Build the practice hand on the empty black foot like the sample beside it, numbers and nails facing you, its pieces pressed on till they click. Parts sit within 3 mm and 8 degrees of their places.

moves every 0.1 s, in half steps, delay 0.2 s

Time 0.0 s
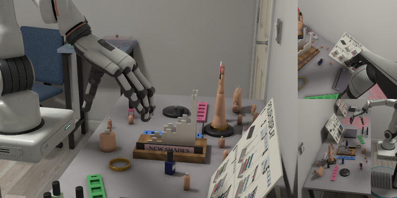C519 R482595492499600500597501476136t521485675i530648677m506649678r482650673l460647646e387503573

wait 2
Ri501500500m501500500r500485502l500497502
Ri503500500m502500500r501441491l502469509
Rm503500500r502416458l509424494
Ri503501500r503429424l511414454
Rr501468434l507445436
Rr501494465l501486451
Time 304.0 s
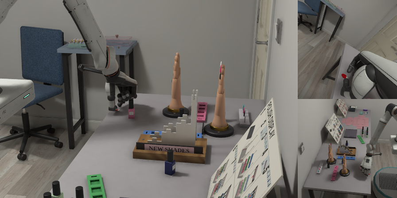C519 R467659657500600499537501593011t524543655i525590656m509562606r486557593l470556585e415504602

hold
R498500498i499500501
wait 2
R498502498
R498506498
Ri499501502
hold
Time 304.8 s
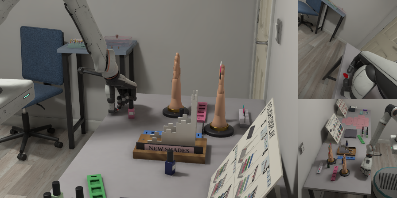C519 R467661657500600500537500593011t524543655i525589656m509562605r486557593l470556585e416505602

hold
Rt500505500i500496501
hold
Ri500496501
Rt500503500i500496501
Ri500496501
Rt500503500i500496501
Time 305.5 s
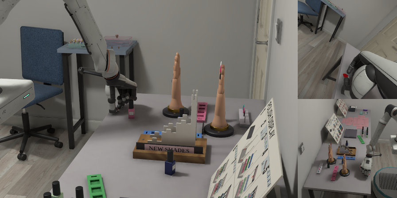C519 R467661658500600500537500593005t524548655i525586656m509562605r486557593l470556585e416505602

Rt500503500i500496501
Rt500504500i500496501
Rt500500499i500500501
Rt501502498i501498499m500500497r500500497l500500497
Rm500499495r500500496l500500496
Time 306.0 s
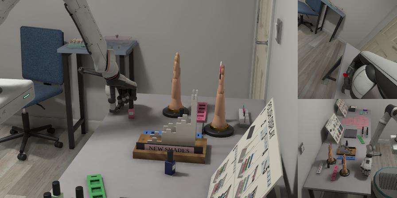C519 R467660658500600500537500593000t524550655i526582656m509562605r486557593l470556585e416505602

Rt500503499i500497499r500500496l501500496
Rm500500495r500500496l501501496
Rm500500495r500500496
R498504496t501503500r500501496l500501497
R498502496m500500496r500501496l500501497
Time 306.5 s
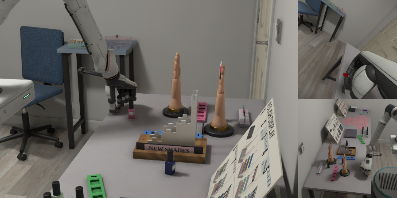C519 R467661658500600500537500593000t524550654i526581655m509561598r486557587l470557579e416505602

R498496496
R494492498500496500500m500501497r499501497l500501497
R488492501500490500500
R484494501500484500500t500503499i500497499m500502498r499502498
R480496501500478500500
